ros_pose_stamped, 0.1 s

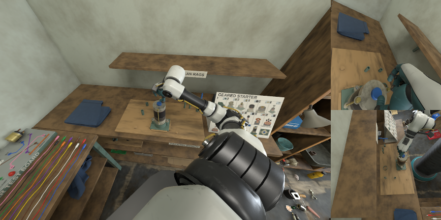R 443 -375 283, 1 0 -100, 100 -4 1, 23, tips 22 23 108, 16 79 111, 6 43 79, -10 40 67, -21 39 60. Base. Head -43 47. Camera 51 -60 728, 50 -46 -73, -68 -73 0
pose: {position: {x: 0.4432, y: -0.3750, z: 0.2829}, orientation: {x: 0.720, y: 0.694, z: 0.002, w: 0.005}}
gripper: {position: 0.0232}
thumb: {thumb_x: 0.0225, thumb_y: 0.0230, thumb_z: 0.1084}
index: {index_x: 0.0158, index_y: 0.0795, index_z: 0.1107}
middle: {middle_x: 0.0063, middle_y: 0.0429, middle_z: 0.0788}
ring: {ring_x: -0.0097, ring_y: 0.0401, ring_z: 0.0672}
little: {little_x: -0.0210, little_y: 0.0387, little_z: 0.0598}
base: {forward: 0.0000, left: 0.0000, turn_left: 0.000}
head: {pan: -0.749, tilt: 0.820}

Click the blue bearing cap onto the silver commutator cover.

pose: {position: {x: 0.4433, y: -0.3750, z: 0.2828}, orientation: {x: 0.720, y: 0.693, z: 0.002, w: 0.005}}
gripper: {position: 0.0356}
thumb: {thumb_x: 0.0682, thumb_y: 0.0733, thumb_z: 0.0930}
index: {index_x: 0.0203, index_y: 0.1355, index_z: 0.1032}
middle: {middle_x: 0.0037, middle_y: 0.1182, middle_z: 0.1197}
ring: {ring_x: -0.0157, ring_y: 0.0883, ring_z: 0.1153}
little: {little_x: -0.0290, little_y: 0.0631, little_z: 0.0966}
base: {forward: 0.0000, left: 0.0001, turn_left: 0.000}
